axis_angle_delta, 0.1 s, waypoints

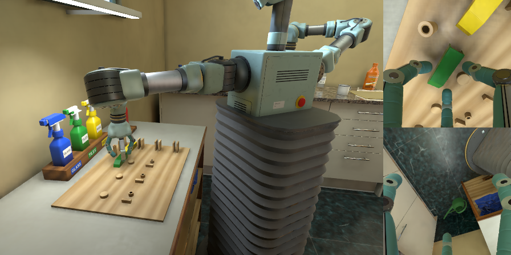R 306 -388 312, 0 0 -100, 0 100 0, 142, tips 0 -82 147, 71 41 147, -71 41 147. L 270 525 43, 0 0 -100, 46 -89 0, 54, tips 0 35 146, 30 -17 147, -30 -18 146. Base. Camera -602 640 494, 83 -42 -36, -44 -90 2

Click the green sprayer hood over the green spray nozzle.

right position: 0.0 0.0 0.0
left position: 0.1 0.0 -1.9; rotation: -0.20 0.59 -0.78 0.5; gripper: 5.3; thumb: 0.0 -0.1 0.0; index: 0.0 0.0 0.0; middle: 0.1 0.1 0.0
base: 0.0 0.0 0.0
